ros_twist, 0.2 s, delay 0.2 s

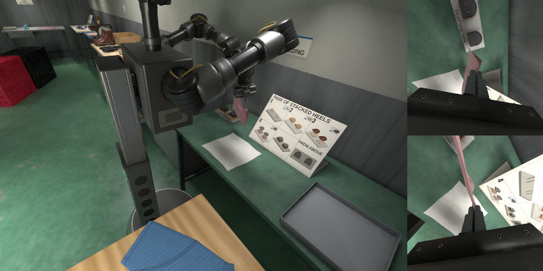R 511 -70 239, 21 -1 -98, 91 -37 20, 2. L 578 96 238, 21 -8 -97, 91 -36 22, 2. Base. Camera -180 -781 723, 42 69 -59, 87 -50 3

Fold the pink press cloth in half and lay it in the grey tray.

right_twist: {linear: {x: 0.000, y: 0.000, z: 0.000}, angular: {x: 0.00, y: 0.00, z: 0.00}}
right_gripper: {position: 0.005}
left_twist: {linear: {x: 0.000, y: 0.000, z: 0.000}, angular: {x: 0.00, y: 0.00, z: 0.00}}
left_gripper: {position: 0.005}
cmd_vel: {linear: {x: 0.000, y: 0.000}, angular: {z: -0.52}}
